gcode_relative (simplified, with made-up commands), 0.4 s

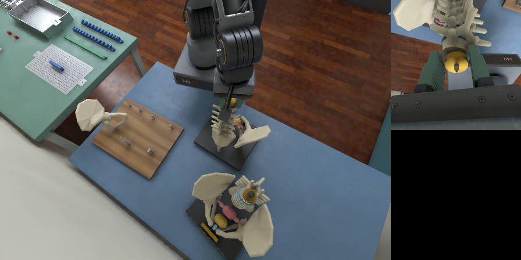R 347 168 386, 0 -1 -100, 21 -98 1, 37. Base. Camera 655 202 868, -36 -19 -91, -31 95 -7

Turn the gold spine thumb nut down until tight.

G91 G1 X0.0 Y0.3 Z0.3 A0.0 B0.0 C-0.7 S0.0
